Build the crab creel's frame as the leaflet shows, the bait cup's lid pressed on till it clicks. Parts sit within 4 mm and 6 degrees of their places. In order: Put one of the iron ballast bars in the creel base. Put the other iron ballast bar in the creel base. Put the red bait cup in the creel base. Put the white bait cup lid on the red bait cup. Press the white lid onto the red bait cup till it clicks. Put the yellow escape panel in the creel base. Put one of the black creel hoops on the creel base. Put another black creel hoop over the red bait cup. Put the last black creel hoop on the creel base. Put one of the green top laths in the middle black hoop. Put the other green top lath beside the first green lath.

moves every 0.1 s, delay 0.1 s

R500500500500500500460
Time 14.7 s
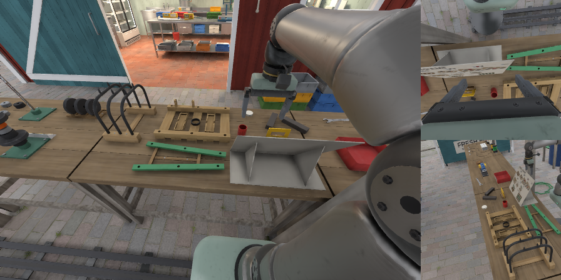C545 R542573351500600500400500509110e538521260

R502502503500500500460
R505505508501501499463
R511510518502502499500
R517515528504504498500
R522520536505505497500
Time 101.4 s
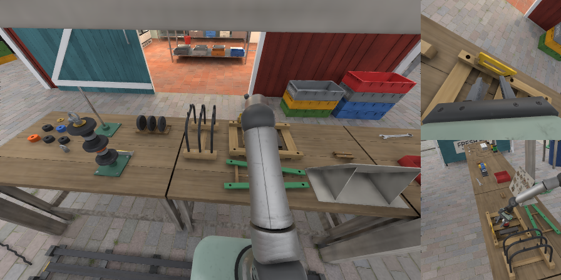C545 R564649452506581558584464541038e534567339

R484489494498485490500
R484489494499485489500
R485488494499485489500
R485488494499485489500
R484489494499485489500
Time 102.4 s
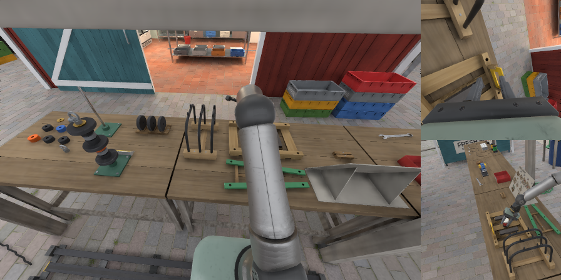C545 R546636446506581558527443577038e527555329

R484489494499484489500
R484488494499484489500
R485488494499485490500
R484489494499485490500
R484489494499485489500
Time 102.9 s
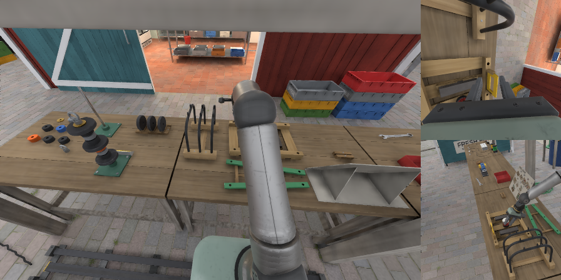C545 R538630442505581558491443581038e525550324

R484489494499485489500
R484488494499485489500
R485488494499485489500
R484489494499485489500
R484489494499485490500
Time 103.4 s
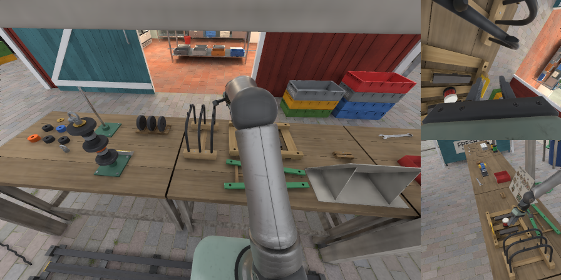C545 R529623439506581558456450575038e522546320

R484489494498485490500
R485488494499485489500
R484488494499485489500
R484489494499485489500
R484489495499484490500
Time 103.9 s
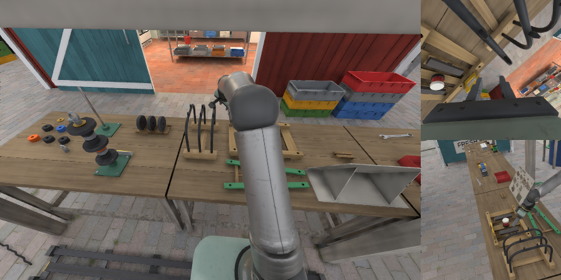C545 R520617436506582558427464558038e521543316

R485488494499484490500
R485488494499485489500
R484489494499486489500
R485490494499486490500
R488493495499488492500
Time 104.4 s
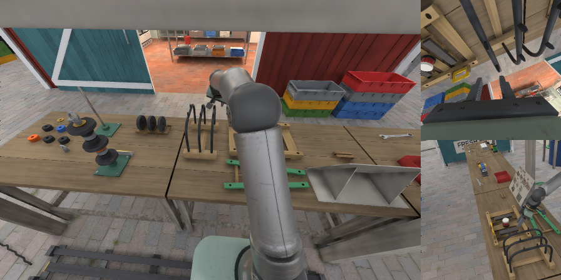C545 R511611433506582558408482534038e520540312

R490497497499491494500
R492501498499493495500
R494505498500494496500
R496509498500493495500
R498512499499492494500
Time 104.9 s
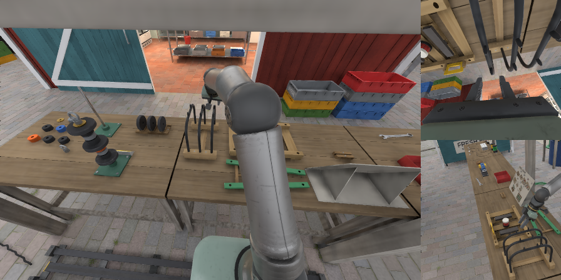C545 R506610431505582557402494517038e519540311

R499515500499495496500
R500515500500498499500
R500508500
hold
R500500500
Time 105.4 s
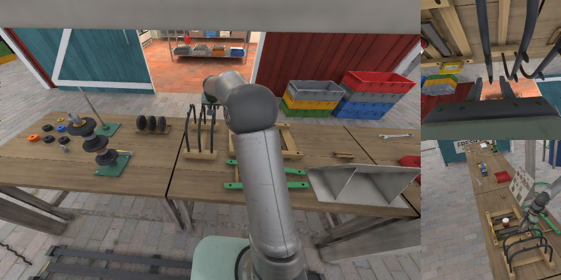C545 R505616431505582557400500509038e518541312

hold
hold
R501505500
R501512500
R501520500
R500525500
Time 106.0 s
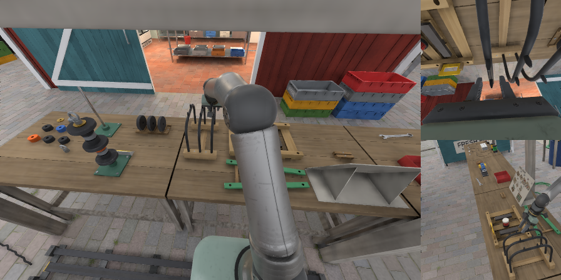C545 R505620431505582557400500509038e518541313

R500522500
R500514500
R501507499
hold
R500500500
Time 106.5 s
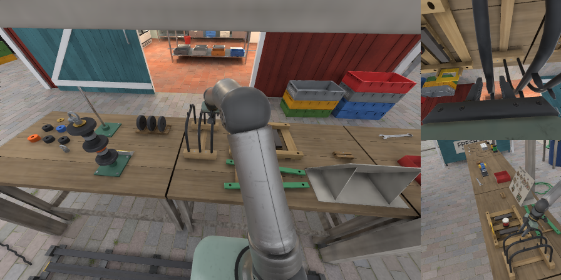C545 R506628430505582557400500509038e517544315

R500500500500500500462
hold
R500500500
hold
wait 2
R500493500
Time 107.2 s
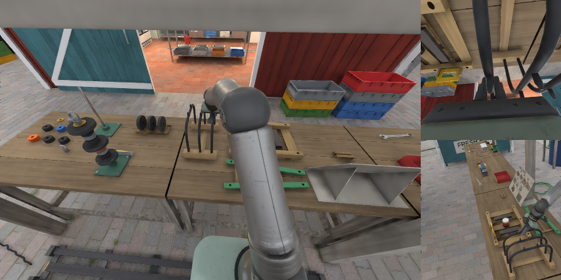C545 R506628430505582557400500509014e517544315

R500485500
R500473500
R501462500
R505453500
R512451500
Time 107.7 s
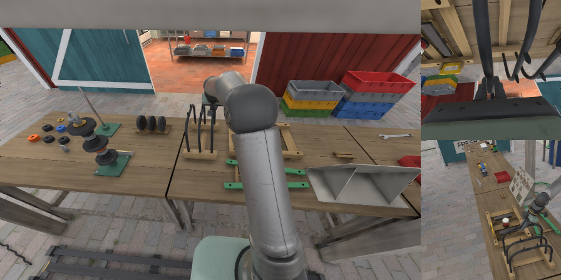C545 R506614430505582557400500509014e518541312

R524457500
R537465500
R547478500
R551489500
R553496501
